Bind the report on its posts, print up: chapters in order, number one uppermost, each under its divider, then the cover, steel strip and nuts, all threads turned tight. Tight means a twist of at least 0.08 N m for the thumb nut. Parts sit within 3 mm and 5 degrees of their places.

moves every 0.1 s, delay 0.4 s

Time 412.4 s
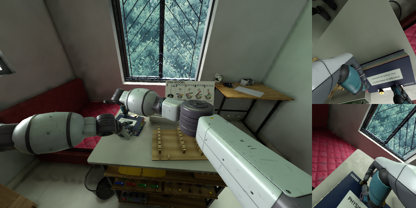C532 R442629417500600500504500600003t523542633i528574635m509555580e538563327 L459623380526524594482406529001t522457653i524426656m509446593e352556282 E500532

R499502500500522500500t504513494i502488494 Li499485501
R499502500500534500500t504511495i502490495
R499502500500540499500t502507497i501493497
R499502499500534499500t500502499i500498499
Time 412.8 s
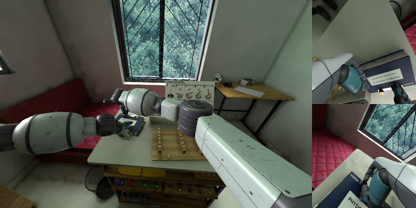C532 R442629417500600500508500600003t523541633i527574635m509556578e537563326 L459623380526524594482406529000t522457653i524426656m509446593e352556282 E500532

R499502499500524499500t499500500i500501500 Li498483503
R500502500500513499500t500499500
R500501501501502498500e493496498
R500501502501490499500t501499500i500501500e517497507 Li498483503
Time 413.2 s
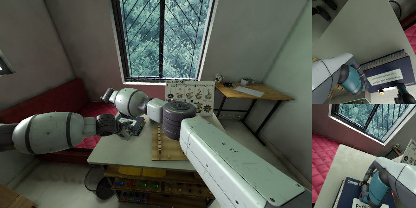C532 R441629416499600500555501584004t523541633i527574635m509556579e521563323 L460623380526524594482406529000t522457653i524428654m509446593e352556282 E500532

R500502503500478500500t501496500i500503500
R501502503499466500500
R501502503499458500500t500497500e559500514
R501502503499455501500t501500500m500499505
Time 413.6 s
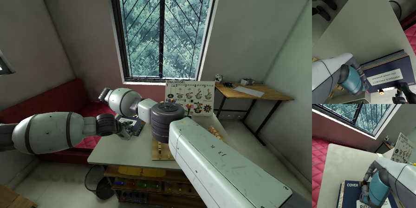C532 R441629416500600501565500576006t522540633i527576636m509556578e511562320 L459623380526524594482406530000t522457653i524427655m509446593e352556282 E500532

R500501502499456501500m500498509 Li498484502
R500501502499459501500m500498509e538502504
R499501503499463502500t501502500i500497500m499500509
R500501503499472502500t500505500i500495500
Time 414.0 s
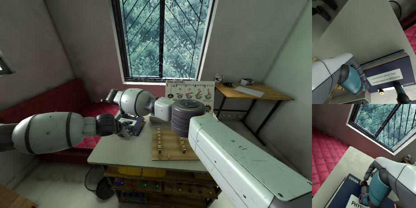C532 R441629416501600500518499598011t523536633i527579636m509556579e530562325 L459623380526524594482406530000t522457653i524427655m509446593e352556282 E500532

R500502503499482502500i500495500
Ri500500499
Rt501503498i501494497
R500502501500501500500t502512494i503487493m501500497
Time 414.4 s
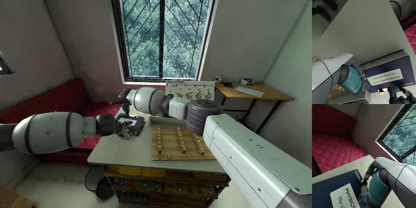C532 R441629417501600500457500590007t524539633i527577636m508554592e547563327 L459623380526524594482406530000t522457653i524428655m509446593e352556282 E500532

R499501501500503500500t502517491i503482490m501500496
R499501500500509500500t501513494i502486493m500500496
R500501500500516500500t501515494i503484493m500500496e495494500
R500501500500525500500t502517492i503482491m500500496
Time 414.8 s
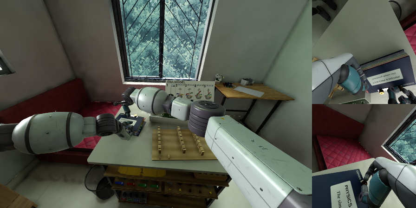C532 R442629417500600500451500587004t524540633i527575635m508554592e548564327 L459623380526524594482406530000t522457653i524427655m509446593e352556282 E500532

R500501500500531500500t503519491i504480489m500500496
R500501500500528500500i504481489m500500496
R500501500500520499500t503517491i504482490m500500496
R499501500500510499500t503516492i503484491m500500496e489496499
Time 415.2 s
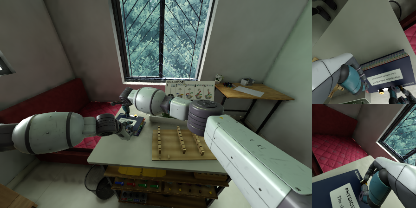C532 R442629417500600500468500595003t524541633i527574636m509555587e546563327 L459623380526524594482406530000t522457653i524427655m509446593e352556282 E500532

Rt502514493m500501497 Li498483503
R499501501500501499500i498486492m500501498
Rt503513494
R500501501500500500500i501486493
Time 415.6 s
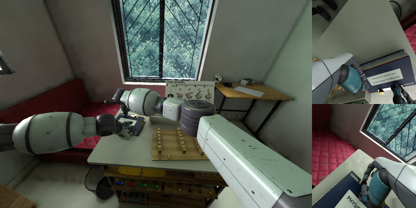C532 R442629417499600500503500600003t524541633i531574636m509555581e539563327 L459623380526524594482406530000t522457653i524428655m509446593e352556282 E500532

R500501501500503500500t503512494i502487493 Li498484502
R500501501500512500500
R499501500500522500500
R499501499500534500500e457498493
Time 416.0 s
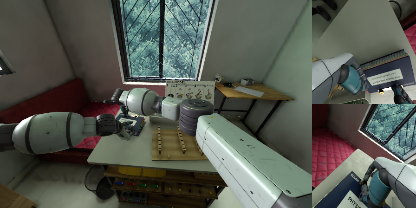C532 R442629416500600500504500600004t523541633i527574636m509556579e538562327 L460623380526524594482406530000t522457653i524426656m509446593e352556282 E500532

R499501499500540499500t502508496i501492496 Li498484502
R498501499501535499500t501502499i500498499
R498501500501525499500t501500500i500501500
R499501500500513498500t502499500i500501500 Li498483502
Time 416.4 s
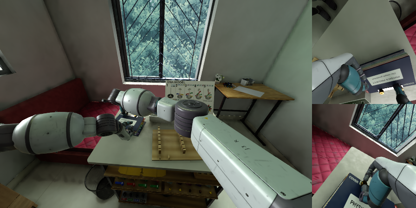C532 R442629416499600500528501596004t523541633i527574635m509556579e533563326 L459623380526524594482406530000t522457653i524427655m509446593e352556282 E500532

R500502501500501499500t502498500i500501500
R500502502500489499500t501498500i500501500 Li498483502
R501502502500478499500t500497500i500503500e537499513
R501502503500467500500t500497500
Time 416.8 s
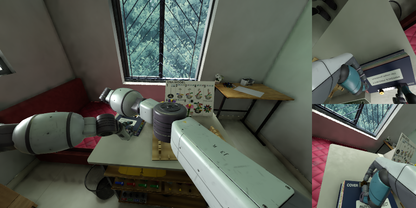C532 R441629416499600500567501574005t522540632i527575635m509556579e513562321 L460623380526524594482406530000t522457653i524427655m509446593e352556282 E500532

R501502503499458501500t500499501i500503500m500500501
R501501503499455501500m500499506e556500511
R500501503499456501500m500498509
R499501503499459501500m500499509 Li498482503
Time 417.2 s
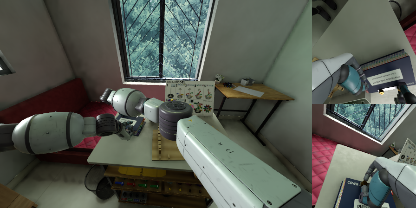C532 R441629416501600501548499588009t524537632i527578636m509556579e518562322 L459623380526524594482406530000t522457653i524428654m509446593e352556282 E500532

R500503502499464502500t501503500i500497500m500500508e528504502
R500501502499472502500t500505500i500495500
R500501503499482502500t500504500i500495500 Li498483502
R500502502499492501500t500500499i500499499
